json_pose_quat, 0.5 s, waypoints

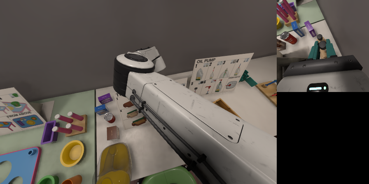R 900 147 161, 19 78 -60, 98 -22 2, 24. Base. Camera 506 179 680, 47 -12 -87, -25 -97 0
{"arm": {"position": [0.900, 0.147, 0.161], "rotation": [0.274, -0.694, -0.563, -0.356], "gripper": 0.024}, "base": [0.000, 0.000, 0.000]}

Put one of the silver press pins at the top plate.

{"arm": {"position": [0.854, 0.118, 0.259], "rotation": [0.111, -0.591, -0.763, -0.236], "gripper": 0.000}}
